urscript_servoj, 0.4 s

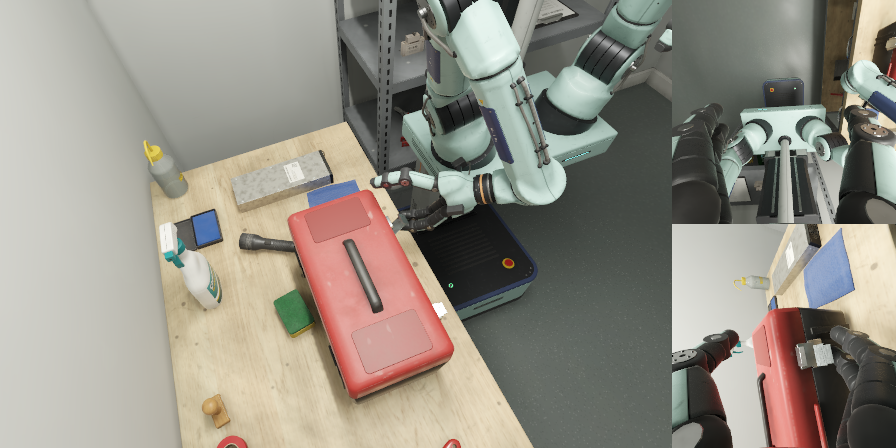R joints 5 14 5 141 -99 117 -52, 243 -464 190, -49 -76 -43, 20 38 -90, 121, tips 0 -72 177, 15 71 178, -15 71 178. L joints -70 24 -28 56 -72 157 64, 368 -19 542, 0 0 -100, 0 -100 0, 152, tips 0 92 177, 15 -91 178, -15 -91 178. Torso joints 531. Camera 715 -716 897, -55 13 -83, 34 94 -8
servoj([0.0913, 0.2469, 0.0905, 2.4594, -1.7366, 2.0492, -0.9014]) # right
rq_move(53) # right
set_thumb([0.000, -0.072, 0.177]) # right
set_index([0.015, 0.071, 0.178]) # right
set_middle([-0.015, 0.071, 0.178]) # right
servoj([-1.2262, 0.4179, -0.4829, 0.9846, -1.2503, 2.7360, 1.1224]) # left
rq_move(0) # left
set_thumb([0.000, 0.092, 0.177]) # left
set_index([0.015, -0.091, 0.178]) # left
set_middle([-0.015, -0.091, 0.178]) # left
set_torso([0.531])

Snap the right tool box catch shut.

servoj([0.0908, 0.1983, 0.0630, 2.4412, -1.7801, 2.0810, -0.9864]) # right
servoj([-1.2262, 0.4177, -0.4828, 0.9847, -1.2495, 2.7348, 1.1232]) # left
